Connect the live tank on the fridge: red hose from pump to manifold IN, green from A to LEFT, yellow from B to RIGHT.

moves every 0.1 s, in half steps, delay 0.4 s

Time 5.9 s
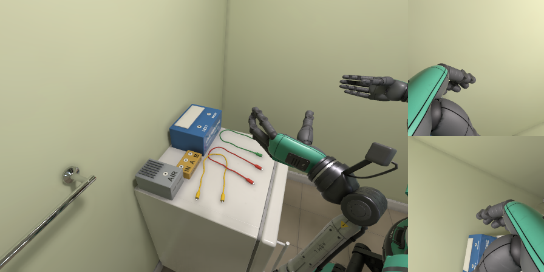C539 R626574412402493516513532594096t515488623i521606624m504606625r487607622l472604602e721626416 L544564348510484598599497489096t515512623i521394624m504394625r487393622l472396602e542652280

hold
B502501501
B509503505
L497500500 B517505510
R492502504 B524507515
B530510518
B534511520
B534511520
B533511520
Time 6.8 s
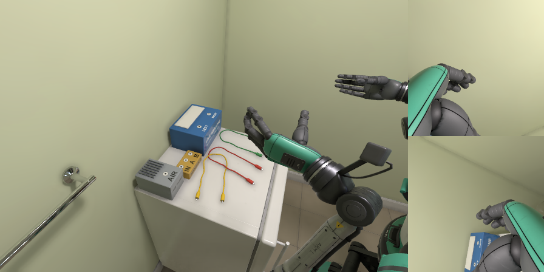C539 R622573413401492515512531594096t515488623i521606624m504606625r487607622l472604602e716626419 L541564347509484598600498491096t515512623i521394624m504394625r487393622l472396602e538652280

B529510518
B524507515
B517505510
hold
hold
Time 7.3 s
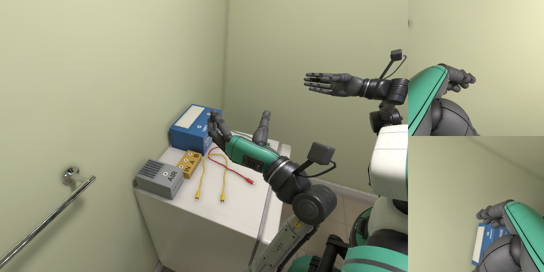C539 R595574418401493507504532595096t515488623i521606624m504606625r487607622l472604602e691626430 L518564346501484599600497498096t515512623i521394624m504394625r487393622l472396602e524652279

hold
hold
hold
hold
hold
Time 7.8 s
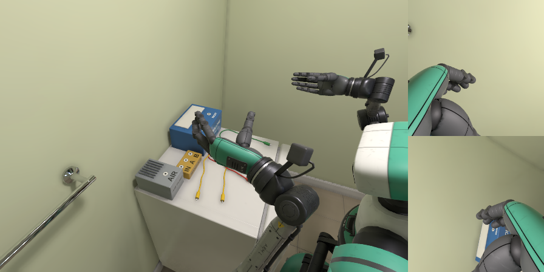C539 R587574419400493505502532595096t515488623i521606624m504606625r487607622l472604602e680626434 L512564345499484599600497500096t515512623i521394624m504394625r487393622l472396602e518652278

hold
hold
hold
hold
hold
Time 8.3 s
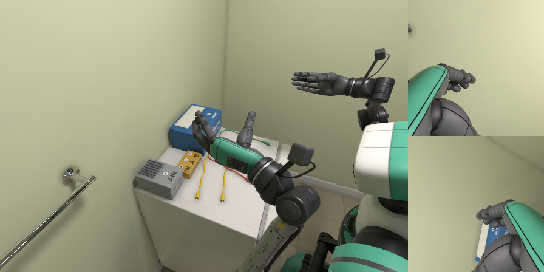C539 R587574419400493505502532595096t515488623i521606624m504606625r487607622l472604602e680626434 L512564345499484599600497501096t515512623i521394624m504394625r487393622l472396602e518652278

Li499500500m500513500r500505501
Li496500500m500539491r500528499l501515506
Li495500500m501556468r501560478l505546502
Li496500500m502545454r502558452l507563477
Lm502522461r504533448l506546454
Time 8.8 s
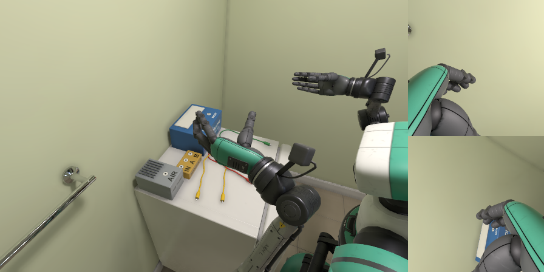C539 R587574419400493505502532595096t515488623i521606624m504606625r487607622l472604602e680626434 L512564345499484599600497501096t515512623i521394624m504394625r487393622l472396602e518652278

Lr502507467l503517460
Ll501500479
Lm500500498r500500498
L502500501t500496501i499509501r500500499l501500497
L503504503499504502500t500490501i499515501
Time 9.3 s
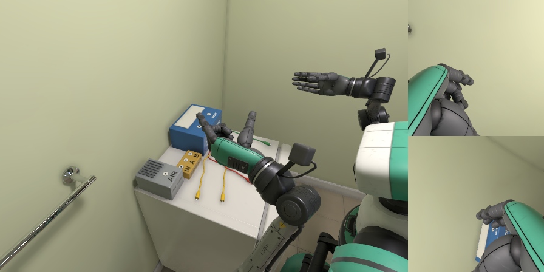C539 R587574419400493505502532595096t515488623i521606624m504606625r487607622l472604602e680626434 L512564345499484599600497501072t515512623i516395624m506456578r490460572l479463572e518652278

L504512508498508506500t500489501i500515496
L507524516497512510500t500489500i500513489
L512534523493518515500t500490495i501513483
L515544528492524519500t500488488i501511488
L516550534491526521500t500488484i501510494
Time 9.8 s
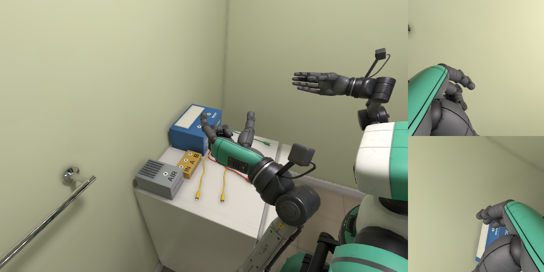C539 R587574419400493505502532595096t515488623i521606624m504606625r487607622l472604602e680626434 L513565346501485599600498499058t515505624i515407625m506456575r490460566l479461560e518652278

L516554537491528521500t500490487i501509499
L518554538489530522500t501489493i501506500
L519554537489530522500t501490497i500504499
L519554537489530522500t501496499i500502500
L518552538491528524500t500499500
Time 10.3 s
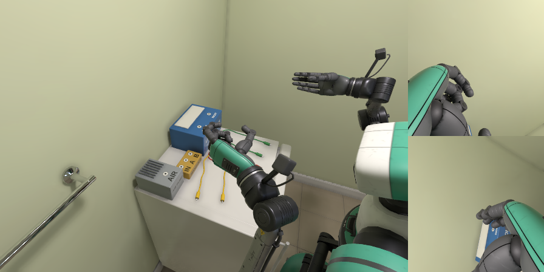C539 R587574419400493505502532595096t515488623i521606624m504606625r487607622l472604602e680626434 L516575352519492598598511482032t516488614i516425608m506456575r490460566l479461560e522663276

L518552538491528524500i500501500
L518554538489530522500t500497500
L519554539489530522500t501497499i501503499m500500499l500500499
L519552539489528522500t500499500i500501500m500500499
L519552539489528522500t500498499i500502499
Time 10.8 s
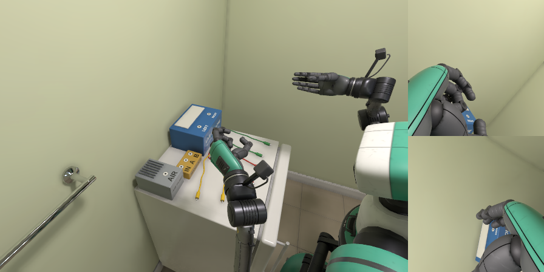C539 R587574419400493505502532595096t515488623i521606624m504606625r487607622l472604602e680626434 L523591363546509588583529453017t517477607i517432608m506456574r490460566l479461560e527672275

L520552538489528522500t500499500i499499500m500500501
L522552539489528522500i500499500
L521552541489530522500
L521552541491530524500
L521552541491528524500
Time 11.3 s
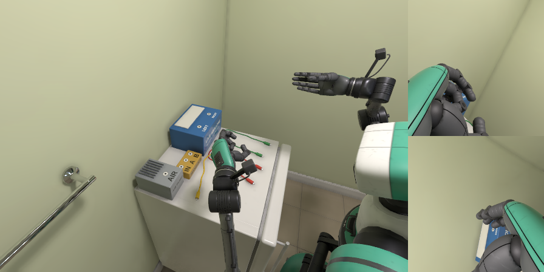C539 R587574419400493505502532595096t515488623i521606624m504606625r487607622l472604602e680626434 L528606373565528571561538430013t517474606i517434607m506456574r490460566l479461559e528674278

L522552539488528524500
L522552539488528524500
L522552539489528522500
L522554539489528522500
L524552540491528524500
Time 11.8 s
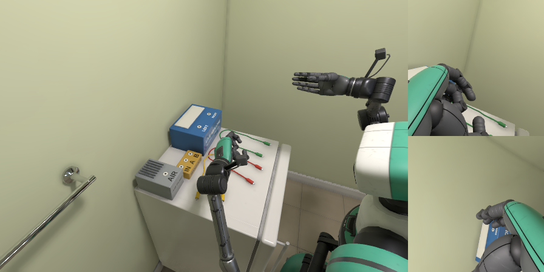C539 R587574419400493505502532595096t515488623i521606624m504606625r487607622l472604602e680626434 L535621383573548549531540414013t517473606i517433607m506456575r490460566l479461559e528673286

L524552540491528524500
L524554540489528522500
L524554540489528522500
L525552542491528524500
L525552542491528524500e506464546
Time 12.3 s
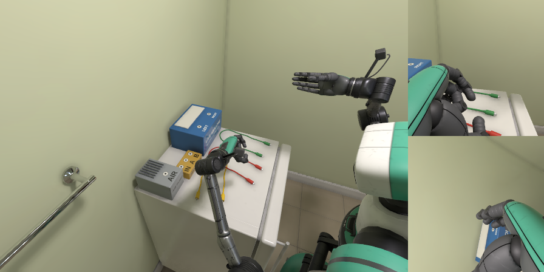C539 R587574419400493505502532595096t515488623i521606624m504606625r487607622l472604602e680626434 L541636392571566524499535406013t517473606i517433607m506456575r490460566l479461559e528668298

L526552540491528524500e504456542
L525552539491528524500
L525552539491526524500
L526554540489526522500
L526550537489526522500
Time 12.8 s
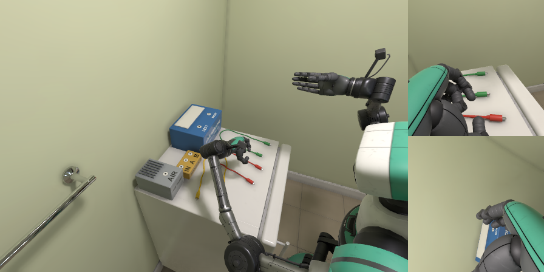C539 R587574419400493505502532595096t515488623i521606624m504606625r487607622l472604602e680626434 L547651402559581499468523408013t517473606i517433607m506456575r490460566l479461559e529661311

L521544531492522519500
L516532524496518515500e523468535
L510520516497512510500e513472522
L505510509e507482511
L502504504500502503500
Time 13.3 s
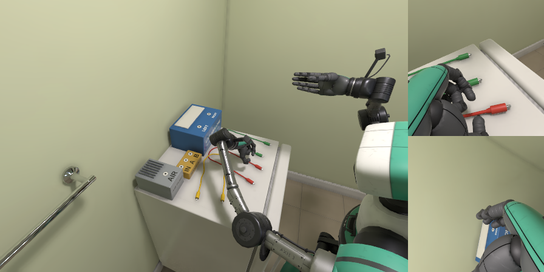C539 R587574419400493505502532595096t515488623i521606624m504606625r487607622l472604602e680626434 L552665411541589480445507417013t517473606i517433607m506456575r490460566l479461559e535650325

hold
hold
hold
L507502495
L516506487e486514483
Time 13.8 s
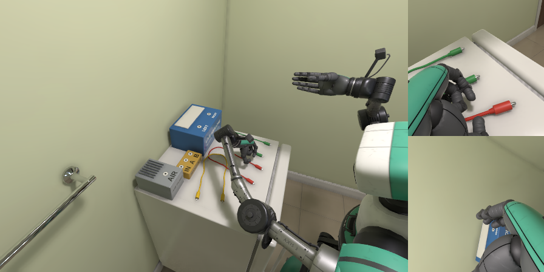C539 R587574419400493505502532595096t515488623i521606624m504606625r487607622l472604602e680626434 L554670415532591474436500423013t517473606i517433607m506456575r490460566l479461559e539644331

L524512481500502500500e481516476
L526518478500504500500e482522475
L525522479
L520520483500502500500
L511516491
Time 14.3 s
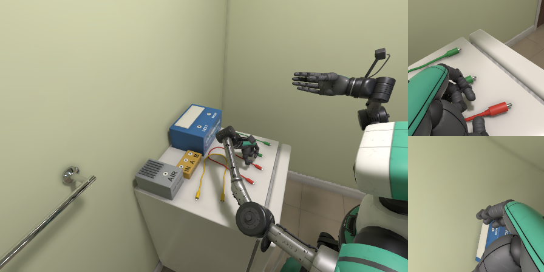C539 R587574419400493505502532595096t515488623i521606624m504606625r487607622l472604602e680626434 L556671413531591474436500423013t517473606i517433607m506456575r490460566l479461559e538646330

L505510497
hold
hold
hold
L500502500
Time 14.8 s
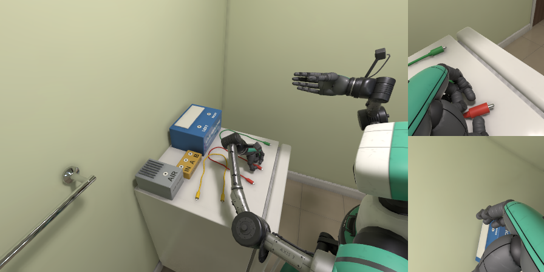C539 R587574419400493505502532595096t515488623i521606624m504606625r487607622l472604602e680626434 L561676409530592474435500424013t517473606i517433607m506456575r490460566l479461559e535651325

L500506500
L500508500
L500508500
L500508500
L501508498
L500500500
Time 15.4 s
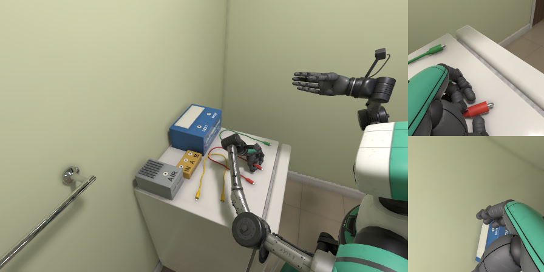C539 R587574419400493505502532595096t515488623i521606624m504606625r487607622l472604602e680626434 L561677409530592473434500424013t517473606i517433607m506456575r490460566l479461559e535652325

Lt500500501
hold
hold
L501500498
hold
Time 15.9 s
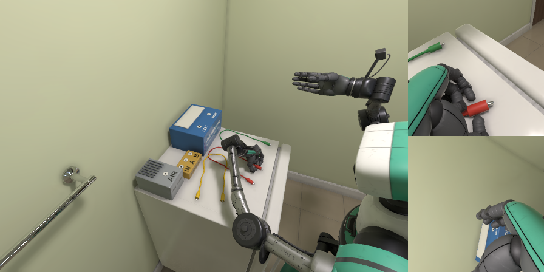C539 R587574419400493505502532595096t515488623i521606624m504606625r487607622l472604602e680626434 L561678409530592474434500424013t517473606i517433607m506456574r490460566l479461559e535653325

Lt500499500i500501500
L500500500500502497500t500495500i500505500
L500498500
Li501505500
Lt500498500i500505500
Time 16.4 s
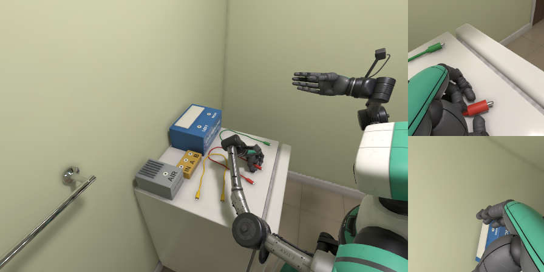C539 R587574419400493505502532595096t515488623i521606624m504606625r487607622l472604602e680626434 L561678409530592473434500424013t517473606i517433607m506456575r490460566l479461559e535653325

Li500505500
Lt500498500i500505500
Lt501495497i501506497m500500499
Lt502485491i503514490m500500497r500500498l500499498
Lt503477484i505521483r500500497l501500497
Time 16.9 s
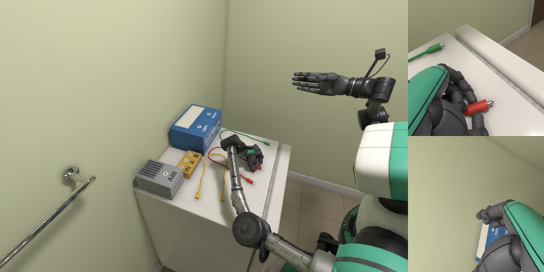C539 R587574419400493505502532595096t515488623i521606624m504606625r487607622l472604602e680626434 L561678409531591473434500425005t517468607i518440608m506456575r490460566l479461559e536652325

Lt503477485i505521484m500500497r500500497l501500497
Lt503475485i504523484m500500497r500500497l501500498
Lt503476485i505523484m500500497r500500497l500500498
Lm500500497r500500497l500500498
Lm500500497r500500497l500500498
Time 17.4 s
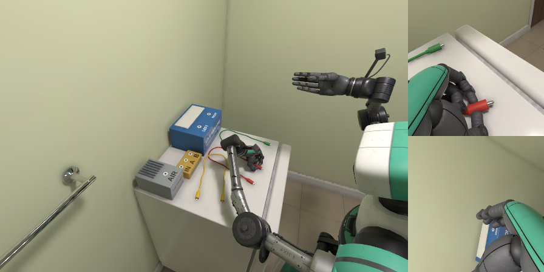C539 R587574419400493505502532595096t515488623i521606624m504606625r487607622l472604602e680626434 L561678409531591473434500425001t518466605i519442607m506456572r490460563l479461557e536652325

hold
L501496498m500500497r500499498l500499498
L498492499
L491486498500500503500
L484482497501496508500i506524482m500499498r499499499l500499499
L470478496503492515500
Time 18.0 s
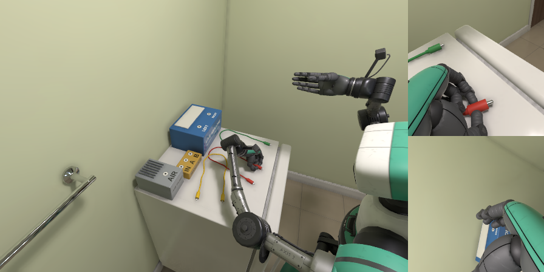C539 R587574419400493505502532595096t515488623i521606624m504606625r487607622l472604602e680626434 L561678409531591473434501425001t518465606i519442607m506456567r491460559l479461554e536652325

L455474494505490522500
L444472492508488528500r500499499l500499499
L435474490507484532500
L431476489507484535500
L430474491507484535500
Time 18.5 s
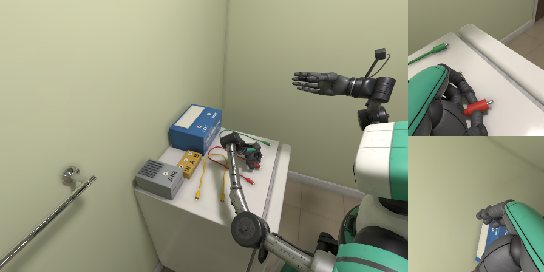C539 R587574419400493505502532595096t515488623i521606624m504606625r487607622l472604602e680626434 L558675409526593475436497423001t518465606i518442607m506455563r490459557l478459552e534650324

L431474492509484533500
L431476492509484533500
L431476492507484535500
L431476492507484535500
L431476492507484535500e485472474
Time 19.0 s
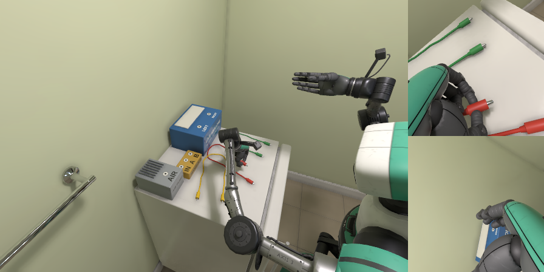C539 R587574419400493505502532595096t515488623i521606624m504606625r487607622l472604602e680626434 L539668407501599483449486415001t518465606i518442607m506455563r490458556l478458551e527644317

L430478491507484535500
L431478492507482535500
L431478492507484535500
L431478492509484533500
L431478492509484533500
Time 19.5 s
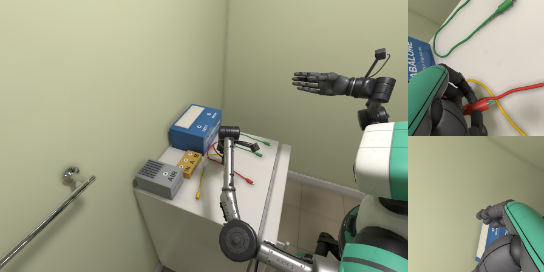C539 R587574419400493505502532595096t515488623i521606624m504606625r487607622l472604602e680626434 L520662405473596488468479408001t518465606i518442607m506455563r490458556l478458551e523637311

L430478494507484535500
L430478494507484535500
L430478494507484535500
L431480492507482535500
L430480494509484536500
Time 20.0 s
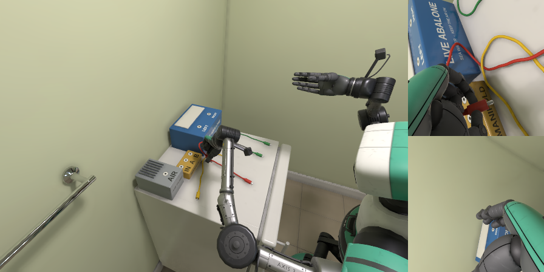C539 R587574419400493505502532595096t515488623i521606624m504606625r487607622l472604602e680626434 L502657403449585489487479403001t517465606i518442608m506455563r490458556l478458551e520633306

L430480494509484536500
L433486493507484535500
L439494496507484535500e500500500
L451506496507486532500
L466512497507488526500t504475483i506525482r500499500
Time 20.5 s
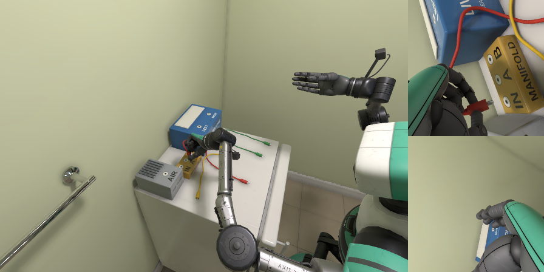C539 R587574419400493505502532595096t515488623i521606624m504606625r487607622l472604602e680626434 L480650401425564484510486401001t517465606i518442608m506455563r490458556l478458551e520632304

L480518499505492519500
L493518499503494513500
L498512499
L500504500
hold
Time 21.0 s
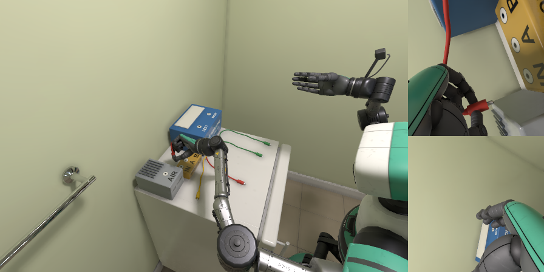C539 R587574419400493505502532595096t515488623i521606624m504606625r487607622l472604602e680626434 L465649400413542476525498403001t517465606i518442608m506455563r490458556l478458551e520633304

hold
hold
hold
hold
hold
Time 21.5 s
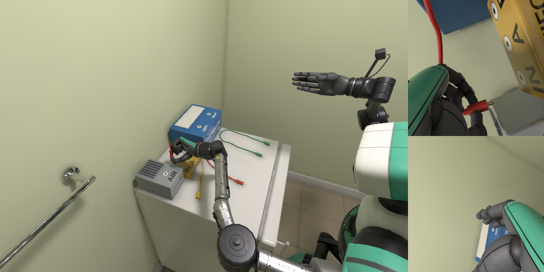C539 R587574419400493505502532595096t515488623i521606624m504606625r487607622l472604602e680626434 L464651400411538474528500404001t517465606i518443608m506455563r490457556l478458551e520635305

hold
hold
hold
hold
hold
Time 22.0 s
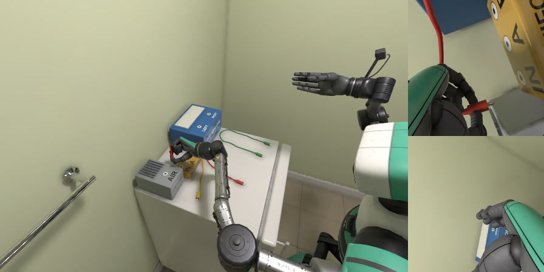C539 R587574419400493505502532595096t515488623i521606624m504606625r487607622l472604602e680626434 L464651400411538474528500404001t517465606i518443608m506455563r490457556l478458551e520635305

hold
hold
hold
hold
hold
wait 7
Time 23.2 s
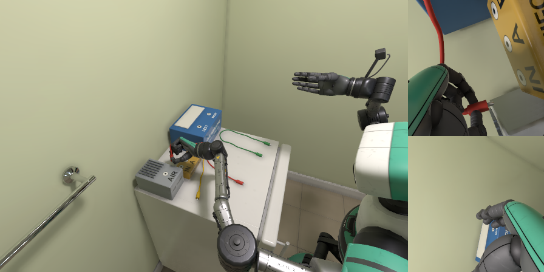C539 R587574419400493505502532595096t515488623i521606624m504606625r487607622l472604602e680626434 L464651400411538474528500404001t517465606i518442608m506455563r490457556l478458551e520635305

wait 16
L507506501504498501500
L516514503510498501500
L528526507514496499500
L534532510516494500500
L529532509513496500500
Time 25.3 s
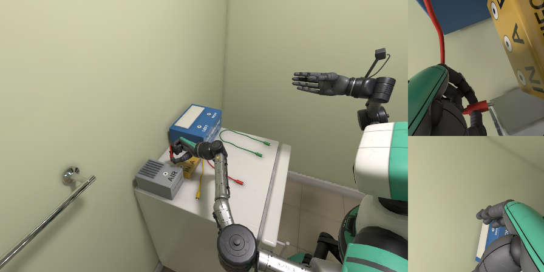C539 R587574419400493505502532595096t515488623i521606624m504606625r487607622l472604602e680626434 L464651400411538474528500404001t517465606i518442608m506455563r490457556l478458551e520635305

L519528505508498499500
L507520501
L503514500
L501510498
L500512500
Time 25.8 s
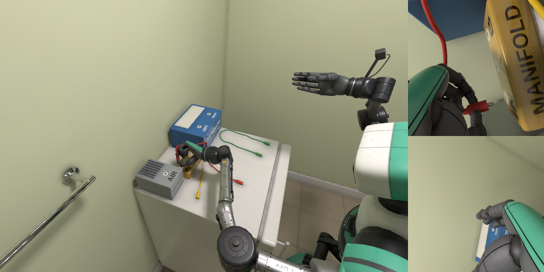C539 R587574419400493505502532595096t515488623i521606624m504606625r487607622l472604602e680626434 L470657401412540475531510405001t517465606i518442608m506455563r490457556l478458551e521640305

L500514500
L500516500
L499516502
hold
hold
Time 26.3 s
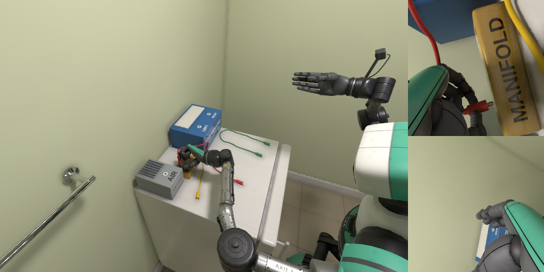C539 R587574419400493505502532595096t515488623i521606624m504606625r487607622l472604602e680626434 L472662402412541476531512406001t516465606i518442608m506455563r490457556l478458551e521642305

L498510499
hold
hold
L500512497
L500516497t506475482
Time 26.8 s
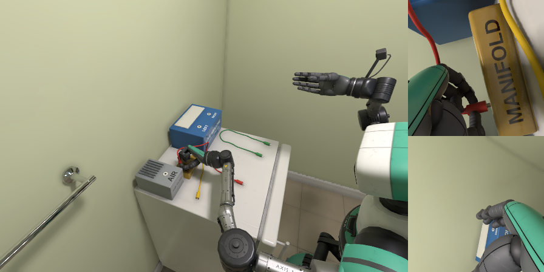C539 R587574419400493505502531595096t515488623i521606624m504606625r487607622l472604602e680626434 L472663402412541476531513406001t515465606i518442608m506455563r490457556l478458551e521642306

L501522498e501500498
L501528498
L500530497
L498534499
L497528497
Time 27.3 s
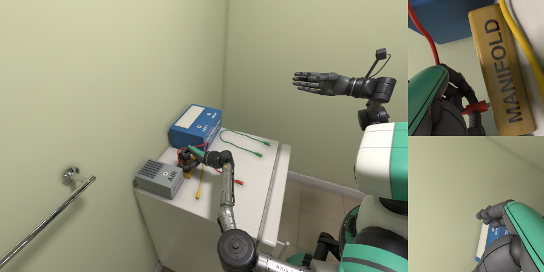C539 R587574419400493505502532595096t515488623i521606624m504606625r487607622l472604602e680626434 L472663401412541476531513406001t515464606i518442608m506455563r490457556l478458551e521643305

L497526497
hold
hold
L497512497
L497500497
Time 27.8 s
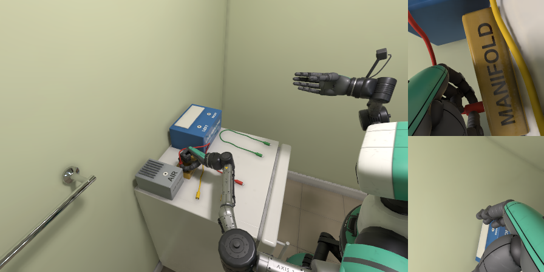C539 R587574419400492505502531595096t515488623i521606624m504606625r487607622l472604602e681626434 L473665401412541477531514406000t513464605i518442608m506455563r490457556l478458551e521643305

L497496497
L497494497
hold
hold
hold
hold
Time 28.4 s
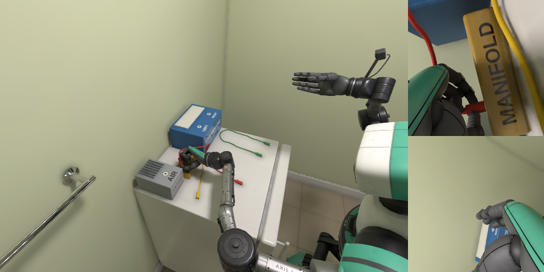C539 R587574419400493505502532595096t515488623i521606624m504606625r487607622l472604602e680626434 L472664402412542476531512406001t514464606i518442608m506455563r490457556l478458551e521642305

Rm500499500
Ri498500500m500485500r500492501l500499501
Ri496500500m500453485r500462496l502480507
Ri495500500m501445465r502437471l505448498
Rm502459453r502447450l507438471
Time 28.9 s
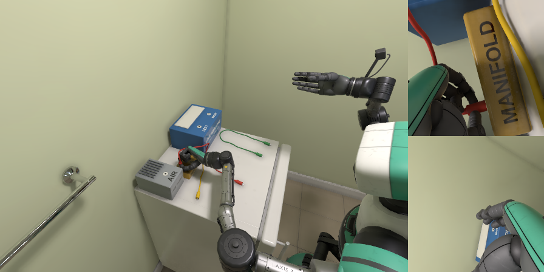C539 R587574419400493505502532595096t515488623i521606624m504606625r487607622l472604602e680626434 L472664401412541476531512406001t515464606i518442608m506455563r490457556l478458551e521642305

Ri498500500m502483465r502475452l505460452
Rr501496474l502487464
Rl500500483
Rr500500498
Rm500500499r500500498l500501497 L501498498
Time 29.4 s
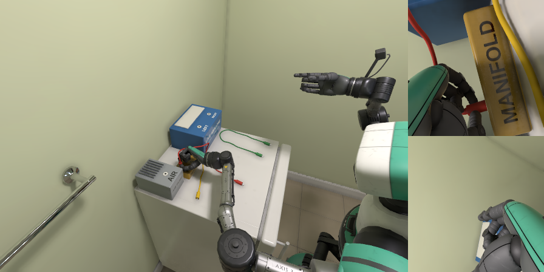C539 R587574419400493505502532595076t515488623i517605624m505553600r488552605l475564607e680626434 L472664401412541476531512406001t516464606i518442608m506455563r490457556l478458551e521642305

hold
hold
hold
Rt500504501i500496501 Lt502484490i503517490
Rt500510501i500491501 L498500499t500497499i500504499
